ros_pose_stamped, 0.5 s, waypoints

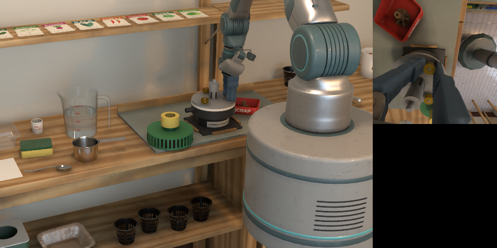R 620 74 116, 0 0 -100, -100 -6 0, 23. Base. Camera -1252 515 867, 90 -14 -41, -15 -99 2
pose: {position: {x: 0.6202, y: 0.0738, z: 0.1158}, orientation: {x: -0.726, y: 0.687, z: -0.002, w: 0.000}}
gripper: {position: 0.0229}
base: {forward: 0.0000, left: 0.0000, turn_left: 0.000}

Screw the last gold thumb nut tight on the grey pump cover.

pose: {position: {x: 0.6252, y: 0.0853, z: 0.1153}, orientation: {x: -0.260, y: 0.966, z: 0.000, w: 0.002}}
gripper: {position: 0.0150}
base: {forward: 0.0000, left: 0.0001, turn_left: 0.000}
